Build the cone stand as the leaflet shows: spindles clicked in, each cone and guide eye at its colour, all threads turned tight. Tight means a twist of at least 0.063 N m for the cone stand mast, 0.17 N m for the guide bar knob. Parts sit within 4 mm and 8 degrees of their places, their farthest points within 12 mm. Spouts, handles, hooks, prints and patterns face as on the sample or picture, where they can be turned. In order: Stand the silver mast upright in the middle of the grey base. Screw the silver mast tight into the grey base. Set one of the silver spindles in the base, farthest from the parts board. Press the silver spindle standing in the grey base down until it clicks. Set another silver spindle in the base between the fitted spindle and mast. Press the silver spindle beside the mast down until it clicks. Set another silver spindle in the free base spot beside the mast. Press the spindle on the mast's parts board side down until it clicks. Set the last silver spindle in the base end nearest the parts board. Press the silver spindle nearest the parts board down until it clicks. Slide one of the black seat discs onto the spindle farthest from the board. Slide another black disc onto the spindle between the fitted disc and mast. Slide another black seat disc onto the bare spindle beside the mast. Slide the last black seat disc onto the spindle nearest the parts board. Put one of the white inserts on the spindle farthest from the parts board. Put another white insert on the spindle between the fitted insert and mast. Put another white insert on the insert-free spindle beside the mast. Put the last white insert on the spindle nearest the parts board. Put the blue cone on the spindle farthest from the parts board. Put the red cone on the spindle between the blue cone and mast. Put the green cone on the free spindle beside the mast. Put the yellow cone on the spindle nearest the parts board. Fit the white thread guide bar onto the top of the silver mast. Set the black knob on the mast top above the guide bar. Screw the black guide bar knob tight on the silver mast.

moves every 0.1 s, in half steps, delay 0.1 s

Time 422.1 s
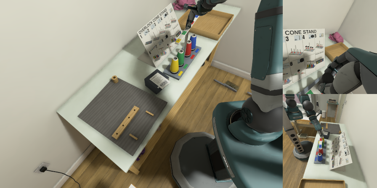C557 R551637455474596506522500597025t516526625i521566625m505566625e571541349

hold
Rt500503500i500498500m500499500
Rt500501500i500501500m500499500
Rt500498500i500502500m500502500
Rt500496500i500504500m500505500
Rt500492500i500509500m500510500
Rm500508500
Rt500497500i500505500m500504500
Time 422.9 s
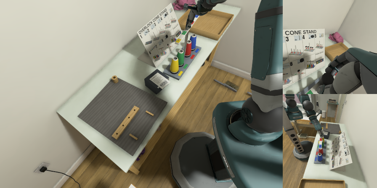C557 R551637455474596506523500597037t516520625i521572625m505573626e571540349

hold
hold
Rt499500500
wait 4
R500500500501498498500
R500500500500492494500m499500500
R498498499499486489500
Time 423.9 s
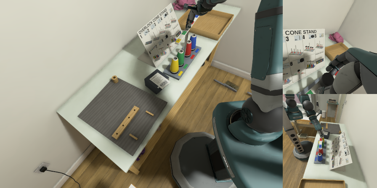C557 R551637455474596506522500597042t515518625i521575625m505575626e571540349

R498498501500480484500
R498498501501476482500
R498500501499472479500
R498498501499474479500
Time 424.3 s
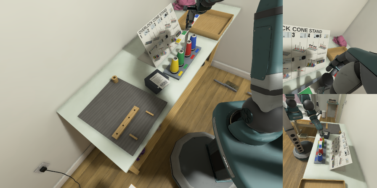C557 R551637455484599502508499600042t515518625i521575625m504575625e570541349

R498498499498476483500
R498500499499482487500
R498500499501486490500
R498500499500490494500
